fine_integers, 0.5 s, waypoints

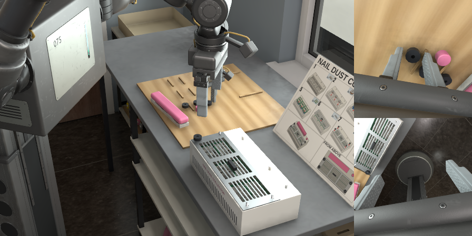R 518 -99 434, 0 0 -100, 0 -100 0, 110. L 350 544 29, -1 0 -100, -55 -83 0, 36. Base. Camera 752 -1014 988, -27 80 -54, 95 31 -1
51795,-9860,43448,31410,1,-4,11000,34975,54433,2868,30046,-9100,-101,3575,0,0,0

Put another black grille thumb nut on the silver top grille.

51808,-9888,43439,31413,-4,-12,11000,34976,54408,2907,30047,-9099,-79,0,8,5,0
